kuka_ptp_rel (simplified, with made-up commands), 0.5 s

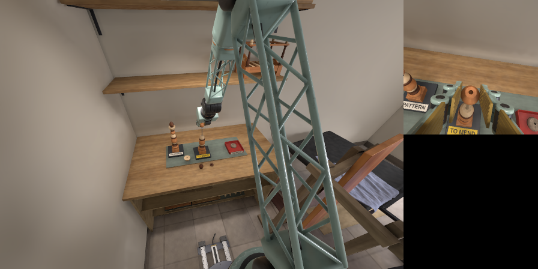R joints 0 37 119 0 -16 0, 904 -3 342, 64 0 -77, 0 -100 0, 37. Torso joints 334. Base. Camera 63 191 934, 76 -17 -63, -22 -98 0

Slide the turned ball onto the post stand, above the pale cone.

PTP_REL {A1 0.01, A2 3.65, A3 0.53, A4 -0.01, A5 -4.19, A6 0.00}
GRIP(29.5)
